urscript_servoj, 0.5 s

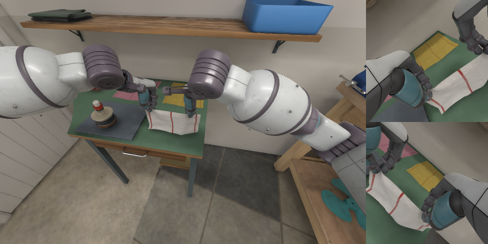R joints 99 33 -61 127 41 -103 68, 659 -13 876, 2 1 -100, 100 9 2, 0, tips 22 51 151, 30 69 154, 5 66 152. L joints 121 59 -85 126 57 -69 56, 689 159 874, 3 0 -100, -96 29 -3, 0, tips 22 -51 151, 29 -70 154, 6 -68 153. Torso joints 288. Base. Head 2 46. Camera 256 3 1238, 69 2 -72, 3 -100 0
servoj([1.7276, 0.5821, -1.0571, 2.2217, 0.7165, -1.7993, 1.1886]) # right
rq_move(255) # right
set_thumb([0.022, 0.051, 0.151]) # right
set_index([0.030, 0.069, 0.154]) # right
set_middle([0.005, 0.066, 0.152]) # right
servoj([2.1111, 1.0356, -1.4782, 2.2060, 1.0004, -1.1983, 0.9702]) # left
rq_move(255) # left
set_thumb([0.022, -0.051, 0.151]) # left
set_index([0.029, -0.070, 0.154]) # left
set_middle([0.006, -0.068, 0.153]) # left
set_torso([0.288])
set_base([0.000, 0.000, 0.0000])
set_head([0.0346, 0.8022])

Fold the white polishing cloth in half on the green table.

servoj([1.7523, 0.5732, -1.0351, 2.2274, 0.7390, -1.8270, 1.1870]) # right
set_thumb([0.024, 0.068, 0.144]) # right
set_index([0.029, 0.056, 0.149]) # right
set_middle([0.006, 0.063, 0.151]) # right
servoj([2.1379, 1.0344, -1.4574, 2.2068, 1.0437, -1.2252, 0.9569]) # left
set_thumb([0.024, -0.067, 0.145]) # left
set_index([0.029, -0.057, 0.149]) # left
set_middle([0.007, -0.064, 0.151]) # left
set_base([0.000, 0.000, 0.0001])
